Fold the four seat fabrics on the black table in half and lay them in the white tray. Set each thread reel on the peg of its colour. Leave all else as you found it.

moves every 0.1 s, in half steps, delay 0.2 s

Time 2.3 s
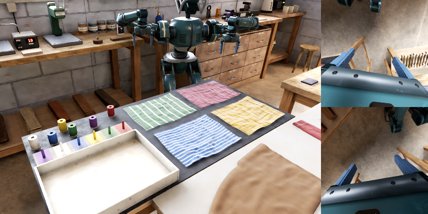C530 R467621680500600499598500521110e424588738 L622630675500600499598500521110e675587727

hold
B504501503
B514504509
B528509518
B541513527
B550516533
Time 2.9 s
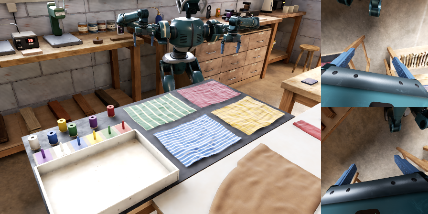C530 R470621675500600499597500523110e426588734 L625629673500600499597500523110e677587726

B555517537
B557518538
B554518536
B548516531
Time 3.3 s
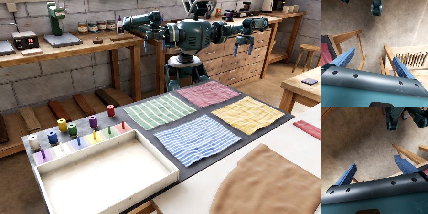C530 R492621647500600499594500533110e440588704 L646630661500600499594500533110e691587720

B538512525
B526508518
B512504509
B502499502
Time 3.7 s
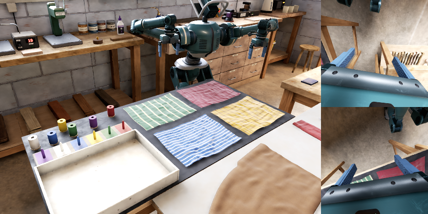C530 R514621624500600500591500541110e458588674 L666630652500600499591501541110e706587714

B499496500
B500493502
B501490503
B502486504
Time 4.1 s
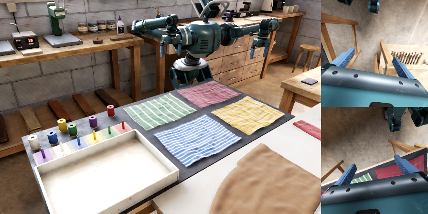C530 R515621622500600499591500542110e461588669 L667630651500600499591500542110e708587713

B502483505
B503480506
B503478506
B503476507
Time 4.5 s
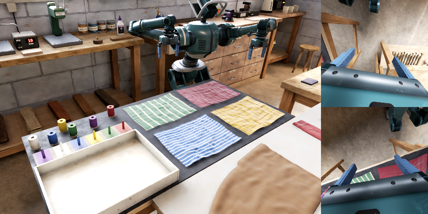C530 R511621618500600499590500543110e456588665 L662630649500600499590500543110e703587712

B503473508
B503470508
B503468508
B504467509
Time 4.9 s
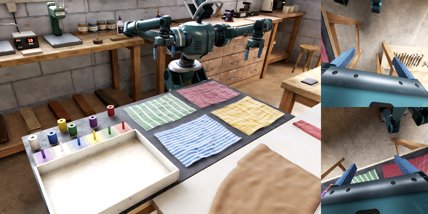C530 R504621611500600499589500545110e449588657 L655630645500600499589500545110e694587709

B504465510
B504464511
B504463511
B504462511
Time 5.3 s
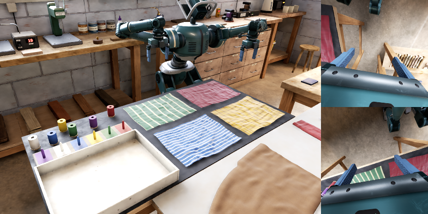C530 R494621600500600499588500548110e438588645 L644630639500600499588500548110e682587704

B504461510
B505461510
B505461511
B504462511
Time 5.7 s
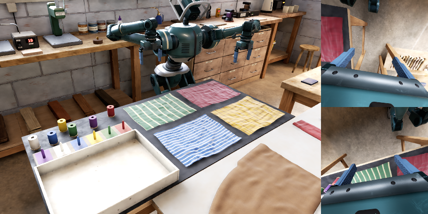C530 R483621589500600499586500551110e426588632 L632630632500600499586500551110e668587699

B504462511
B504463510
B504465510
B504466510
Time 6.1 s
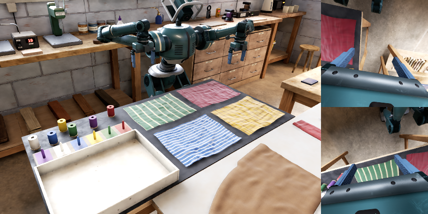C530 R474621577500600499584500554110e415588618 L621630625500600499584500554110e654587693

B504468509
B503469508
B503472508
B503474508
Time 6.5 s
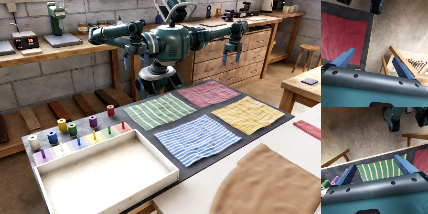C530 R465621566500600499583500556110e405588605 L611630618500600499583500556110e642587687

B503477507
B502479506
B501482505
B501485504
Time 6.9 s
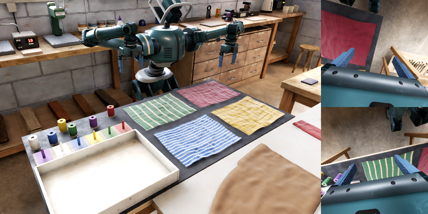C530 R459621557500600499582500558110e398588595 L604630613500600499582500558110e633587682

B501489503
B501492502
B501495501
hold
